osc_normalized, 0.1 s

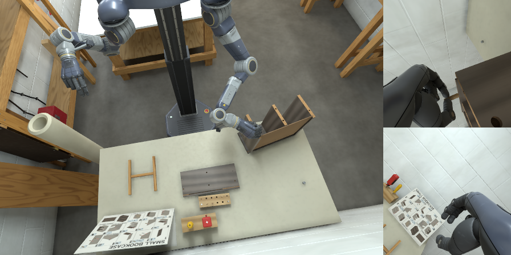R 298 -412 1334, 52 -1 -86, 82 27 50, 30, tips 15 24 124, 23 69 125, 6 69 126, -10 40 66, -21 39 59. L 506 361 1076, -24 88 -41, -96 -27 -1, 0, tips 18 -36 106, 19 -54 108, 6 -43 68, -10 -41 60, -22 -40 55. Base. Camera 861 37 2031, -40 -2 -91, 14 99 -8

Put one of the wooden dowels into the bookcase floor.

[0.000, 0.000, 0.000, 0.000, 0.000, 0.000, 0.37, 0.000, 0.000, 0.000, 0.000, 0.000, 0.000, 0.000, 0.000, 0.000, 0.000, 0.000, 0.000, 0.000, 0.000, 0.000, 0.005, -0.009, -0.009, 0.000, 0.000, 0.000, 1.00, 0.000, 0.000, 0.000, 0.000, 0.000, 0.000, 0.000, 0.000, 0.000, 0.000, 0.000, 0.000, 0.000, 0.000, 0.000, 0.000, 0.000, 0.000]
